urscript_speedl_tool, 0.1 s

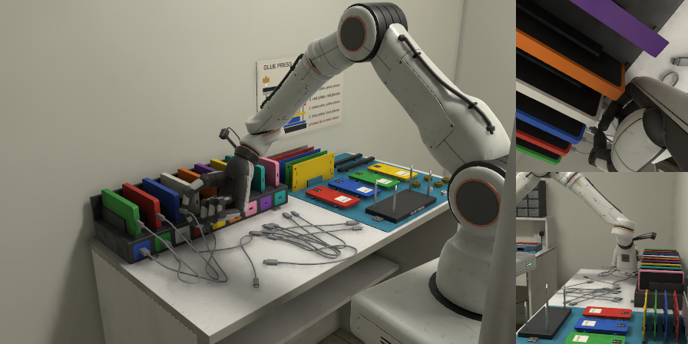R -183 475 1051, -79 14 -60, 15 99 3, 0, tips 26 52 155, 27 78 157, 9 64 89, -15 61 80, -31 59 72. Base. Camera 572, -1 34 94, 100 2 0

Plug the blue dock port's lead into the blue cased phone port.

speedl(in_tool([-0.118, -0.021, -0.008, -0.03, -0.51, -0.07]), a=5)
rq_move(254)
set_thumb([0.000, 0.000, 0.000])
set_index([0.000, 0.000, 0.000])
set_middle([0.000, 0.000, 0.000])
set_ring([0.000, 0.000, 0.000])
set_little([0.000, 0.000, 0.000])
set_base([0.000, 0.000, 0.00])
